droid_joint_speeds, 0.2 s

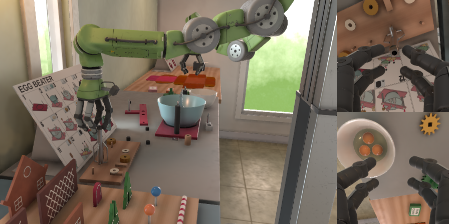R joints 37 -8 43 84 105 165 78, 392 -433 1007, 0 0 -100, 98 -18 0, 46, tips 19 -31 146, 18 31 146, -18 31 147, -18 -31 147. L joints 12 30 30 32 143 112 22, 624 310 951, 0 0 -100, 33 94 0, 24, tips 18 20 147, 18 -20 146, -18 -20 146, -18 20 147. Torso joints 843. Base. Camera 283 1093 1269, 14 -94 -31, -99 -16 3

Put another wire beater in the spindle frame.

[0.00, 0.00, 0.00, 0.00, 0.00, 0.00, 0.00, 0.63, 0.000, 0.000, 0.000, 0.000, 0.000, 0.000, 0.000, 0.000, 0.000, 0.000, 0.000, 0.000, 0.00, 0.06, -0.12, -0.03, 0.06, -0.13, 0.06, 0.81, 0.000, 0.000, 0.000, 0.000, 0.000, 0.000, 0.000, 0.000, 0.000, 0.000, 0.000, 0.000, 0.000, 0.000, 0.000, 0.00]
